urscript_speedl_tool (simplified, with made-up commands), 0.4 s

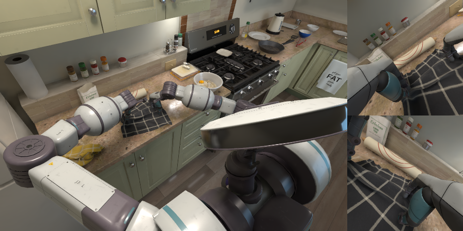R -82 852 914, 0 100 0, -60 0 80, 48, tips 21 24 153, 30 93 154, 6 93 154. L -254 801 781, -1 100 1, 59 1 -80, 0, tips 19 -48 154, 30 -59 154, 5 -61 153. Base. Camera 1796, 3 71 71, 100 -4 0

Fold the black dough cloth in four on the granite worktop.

right: speedl(in_tool([-0.001, 0.000, 0.006, 0.00, 0.00, 0.00]), a=5)
right: rq_move(150)
right: set_thumb([0.000, 0.000, 0.000])
right: set_index([0.000, 0.000, 0.000])
right: set_middle([0.000, 0.000, 0.000])
left: speedl(in_tool([0.000, 0.000, 0.000, 0.00, 0.00, 0.00]), a=5)
left: rq_move(255)
left: set_thumb([0.000, 0.000, 0.000])
left: set_index([0.000, 0.000, 0.000])
left: set_middle([0.000, 0.000, 0.000])
set_base([0.000, 0.000, 0.000])
